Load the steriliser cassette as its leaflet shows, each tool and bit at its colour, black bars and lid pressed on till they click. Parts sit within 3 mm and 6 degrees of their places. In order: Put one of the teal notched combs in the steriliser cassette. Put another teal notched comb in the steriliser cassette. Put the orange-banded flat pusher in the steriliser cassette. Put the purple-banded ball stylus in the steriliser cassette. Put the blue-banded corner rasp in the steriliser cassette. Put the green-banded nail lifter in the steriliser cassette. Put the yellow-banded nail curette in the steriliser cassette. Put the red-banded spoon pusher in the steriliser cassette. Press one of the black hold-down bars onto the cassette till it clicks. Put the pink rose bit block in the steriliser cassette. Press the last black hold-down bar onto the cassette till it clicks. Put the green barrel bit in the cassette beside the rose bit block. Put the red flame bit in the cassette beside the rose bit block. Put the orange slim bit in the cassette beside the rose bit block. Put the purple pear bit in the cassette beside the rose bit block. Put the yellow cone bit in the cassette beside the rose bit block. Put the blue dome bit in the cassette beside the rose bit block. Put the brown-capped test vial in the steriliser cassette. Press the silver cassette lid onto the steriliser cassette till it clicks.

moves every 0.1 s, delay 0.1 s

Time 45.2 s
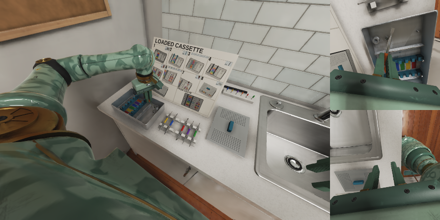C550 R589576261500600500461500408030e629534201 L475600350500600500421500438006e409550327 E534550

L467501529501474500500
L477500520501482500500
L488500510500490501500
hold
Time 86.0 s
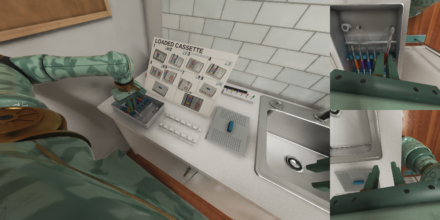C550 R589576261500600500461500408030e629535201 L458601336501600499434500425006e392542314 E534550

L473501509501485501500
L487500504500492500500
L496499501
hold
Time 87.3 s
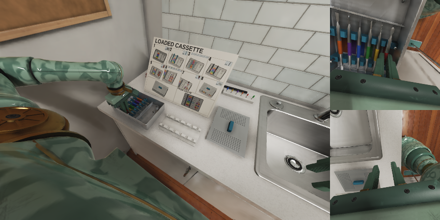C550 R589576261500600500461500408030e629534201 L449610339500600500449500414006e386538308 E534550

L500506499
hold
hold
L500501500500500500510
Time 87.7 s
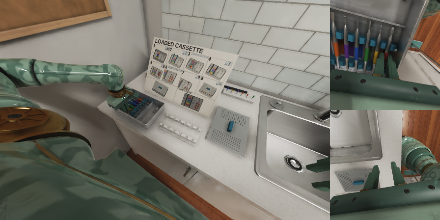C550 R589576261500600500461500408030e629534201 L449612339500600500449500414006e386539308 E534550

L500501500500500500506
hold
hold
L500497500
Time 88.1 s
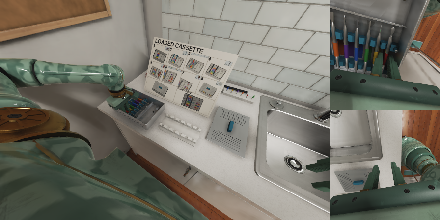C550 R589576261500600500461500408030e629534201 L449613339500600500449500414012e386539308 E534550

L500485500
L501472501500500499500
L507461507502497493500
L516455516504495487500
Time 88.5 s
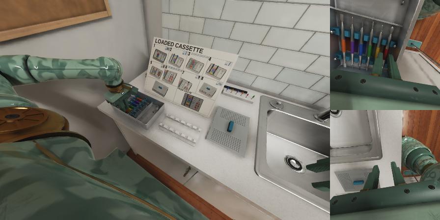C550 R589576261500600500461500408030e629534201 L449604339502600500450502414012e385537307 E534550

L525455526505494483500
L532458534506493481500
L535461539506493481500
L536462541507494481518
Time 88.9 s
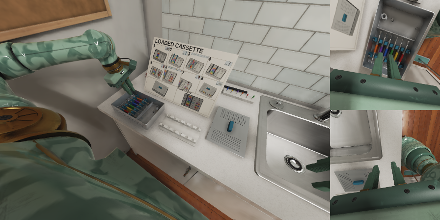C550 R589576261500600500461500408030e629534201 L461585352527596510461521410012e385535306 E534550

L537462541508494481500
L537462541509493481500
L536461542510493481500
L536461542510493481500e518504518
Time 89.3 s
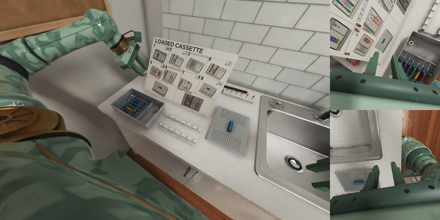C550 R589576261500600500461500408030e629534201 L476568370550583524478540411030e391539314 E534550

L536460541510493482500
L535460541511493482500
L534461540511493482500
L531464538511493484500
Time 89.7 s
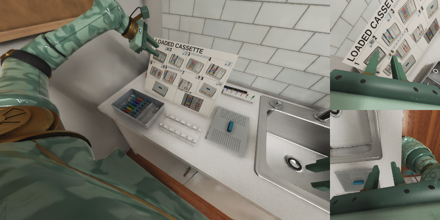C550 R589577261500600500461500408030e629535201 L491552388566563541499555417030e400542322 E534550

L524470530509494487500
L517479520507496491500
L509489510504498495500
L503496503
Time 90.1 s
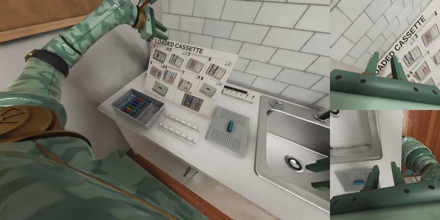C550 R589577261500600500461500408030e629535201 L500540399572546551514563424030e409544328 E534550

hold
hold
hold
B500503494
B499508483
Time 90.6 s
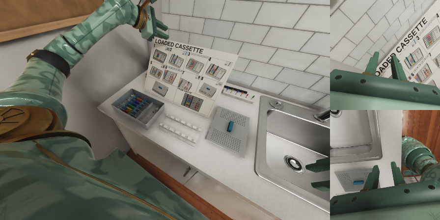C550 R589577261500600500461500408030e629535202 L500540400572545552515563424030e409544329 E534550

B499514470
B498520459
B498524449
L499500500 B498528441
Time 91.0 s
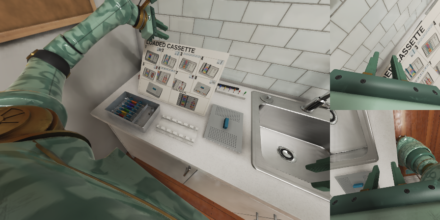C550 R589577261500600500461500408030e628535201 L500540400572545552515563424030e409544329 E534550

B498532433
B498535427
B499536425
B499537424
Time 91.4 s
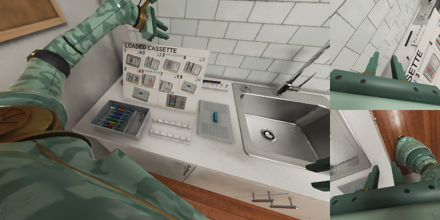C550 R589577261500600500461500408030e629535201 L500540400572545552515563424030e410544329 E534550

B498536424
B498534427
B498532433
B498529440
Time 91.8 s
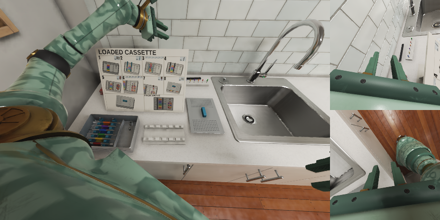C550 R589577261500600500461500408030e631535204 L500540400572545552515563424030e408544326 E534550

B498525448
B499520459
B499514470
B499509482
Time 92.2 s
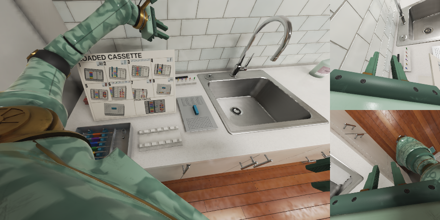C550 R589577261500600500461500408030e630535202 L500540400572545552515563424030e409544327 E534550

hold
hold
hold
L488503500498500501500
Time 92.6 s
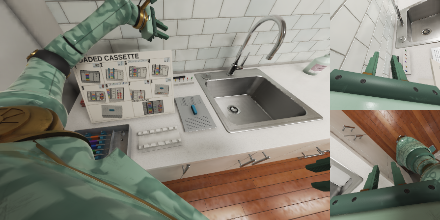C550 R589577261500600500461500408030e629535201 L500540400572545552515563424030e410544329 E534550

L473508501496499502500
L458512502493499503500
L450515503491499504500
L446517503490498504500
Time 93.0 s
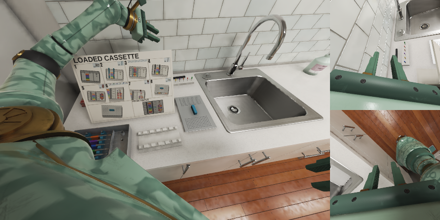C550 R589577261500600500461500408030e629535201 L487544400570552549514558420030e404543325 E534550

L444518503490498504500
L442518503490499504500
L442517503490499504500
L443517502490498504500
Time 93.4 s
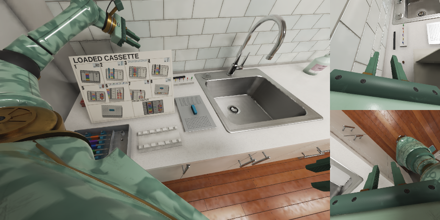C550 R589577261500600500461500408030e629535201 L462552401566562542513546412030e395540318 E534550

L444518502489498503500
L444519501489498503500
L444520499490498503500
L445521495490499503500
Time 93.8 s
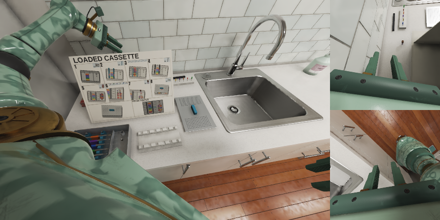C550 R589577261500600500461500408030e629535201 L440559402563570535514534407030e391539314 E534550

L446522492489499503500
L447524488489498503500
L450528484489498503500
L456534482489498503500
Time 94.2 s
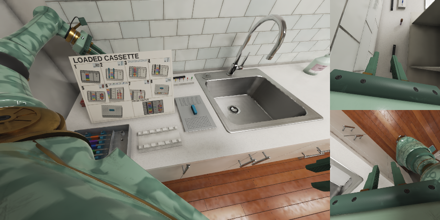C550 R589577261500600500461500408030e629535201 L414570397560577524515518403030e391539314 E534550

L465541481489499503500
L482547484490499502500
L498548489491498502500
L506539494494499502500
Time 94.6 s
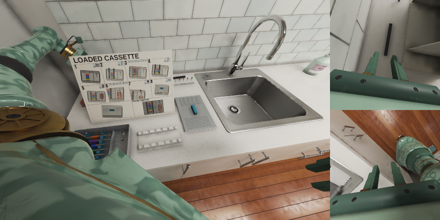C550 R589577261500600500461500408030e629535201 L402589390557581513517504402030e391541314 E534550

L508526497
L505513498
hold
hold
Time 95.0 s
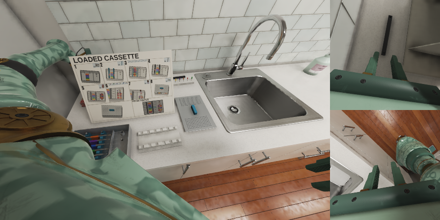C550 R589577261500600500461500408030e629535201 L405599389556582510517500402030e392545314 E534550

L500499500
hold
hold
L501499500
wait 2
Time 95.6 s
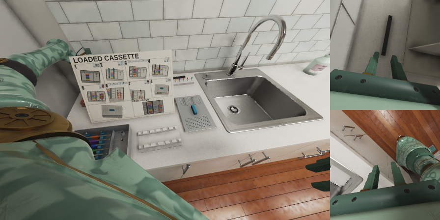C550 R589577261500600500461500408030e629535201 L405598390556582510517500402030e392544314 E534550

L500499500
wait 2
L504506500
L509513501
L513519501
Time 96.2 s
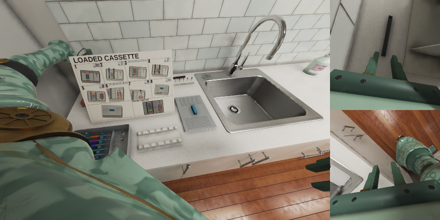C550 R589577261500600500461500408030e629535201 L407600390556582510517500402030e392545315 E534550

L515522502
L514520502500499500500
L512517501
L509513500500500500500
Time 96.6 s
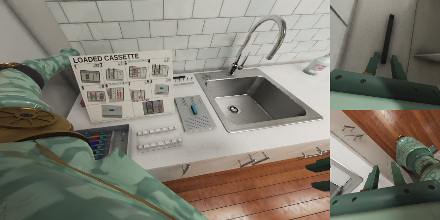C550 R589577261500600500461500408030e629535201 L412609391556582511518500402030e393548316 E534550

L507510501
L505506501
L504504500
hold
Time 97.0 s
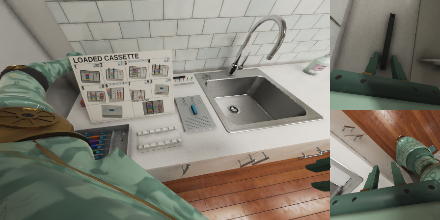C550 R589577261500600500461500408030e629535201 L415613391556582510518500402030e395550316 E534550

hold
L500500500500500500470
L500501500
hold
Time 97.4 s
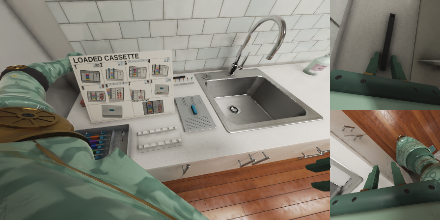C550 R589577261500600500461500408030e629535201 L416613392556582510518500402014e395550317 E534550

hold
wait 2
L496487499
L492472498
L487463495502503503500
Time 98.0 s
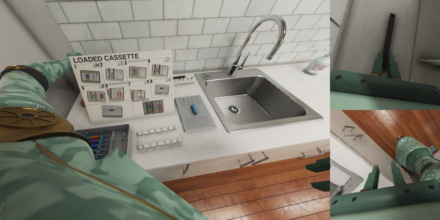C550 R589577261500600500461500408030e629535201 L415612391556582510518500402012e394549316 E534550

L485459491506507507500
L483453485510511511500
L485450484514515513500
L502454502517517514500
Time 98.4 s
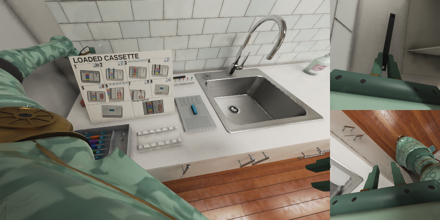C550 R589577261500600500461500408030e629535201 L409594387548587513508510401012e387538309 E534550

L522460524518517514500
L539465531519517512500
L548467526521517510500
L551463514523517508500
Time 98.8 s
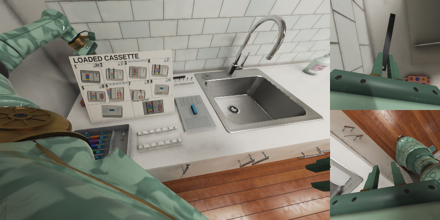C550 R589577261500600500461500408030e629535201 L416576393534590526479534408012e386536308 E534550

L552460504524517506500
L552459498524517504500
L552459494523517502500
L552458491523517500500
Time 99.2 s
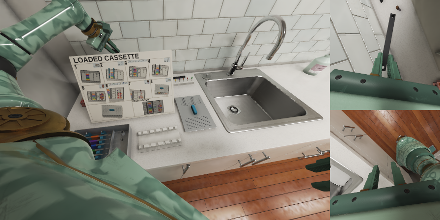C550 R589577261500600500461500408030e629535201 L438559397533581548453558434012e388536310 E534550

L553457489523517498500
L553457487523517496500
L552457486523517495500
L551458486522517493500e506503508
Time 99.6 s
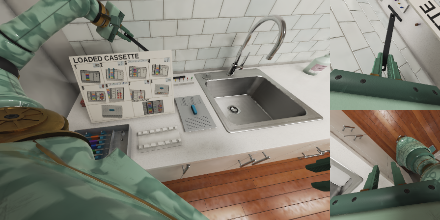C550 R589577261500600500461500408030e629535201 L461541393547561563441576471012e389536311 E534550

L549460486520516491500e507502510
L539467488516513492500e508502509
L527477491511509494500
L514488496506505496500
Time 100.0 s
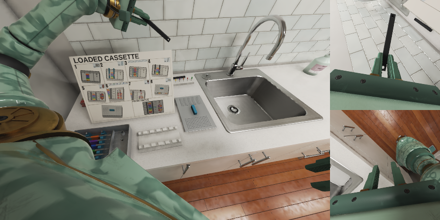C550 R589577261500600500461500408030e629535201 L481524387567536565447584508012e392538315 E534550

hold
hold
hold
hold
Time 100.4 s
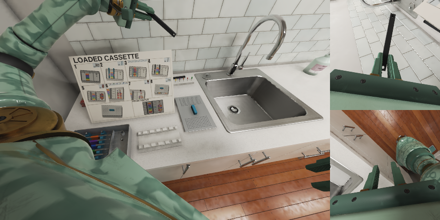C550 R589577261500600500461500408030e629535201 L485521386571530564450585515012e393538316 E534550

hold
B501498504
B506491516
B512483534
B517476549
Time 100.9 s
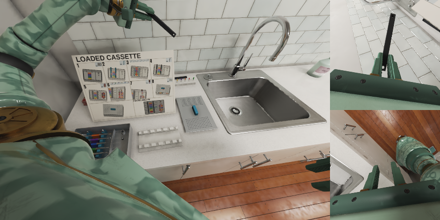C550 R589576261500600500461500408030e628535200 L485521386571530564450585515012e394539318 E534550

B520470558
B522468562
B521470561
L500500500 B518474553
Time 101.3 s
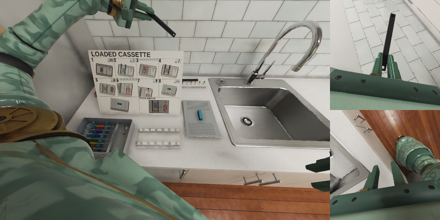C550 R589577261500600500461500408030e626535198 L485521386571530564450585515012e393539319 E534550

B514480539
B508488522
hold
hold
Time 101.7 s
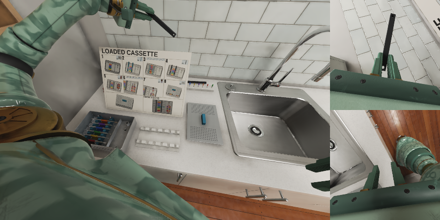C550 R589577261500600500461500408030e628535201 L485521386571530564450585515012e392538316 E534550

hold
hold
hold
hold
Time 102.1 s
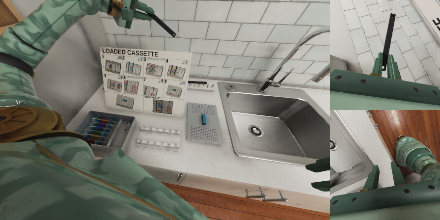C550 R589577261500600500461500408030e629535201 L485521386571530564450585515012e393538316 E534550

hold
hold
hold
L497510491496502503500
